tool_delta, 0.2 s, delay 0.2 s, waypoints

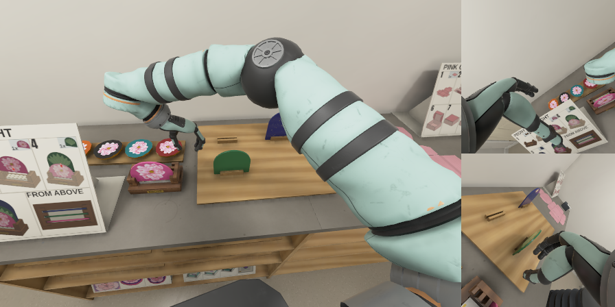R -108 375 368, -1 100 -1, 99 1 15, 33, tips 13 17 105, 18 62 105, 3 63 105. L -340 47 233, 0 100 0, 31 0 -95, 81, tips 13 10 103, 18 -89 104, 3 -90 105. Base. Head -18 42. Camera 542, 2 74 68, 100 -3 0

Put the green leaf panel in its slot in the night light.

R501520503500500529501t500500500i500500500m500500500 L500500500500500500500 B500500500 E500500
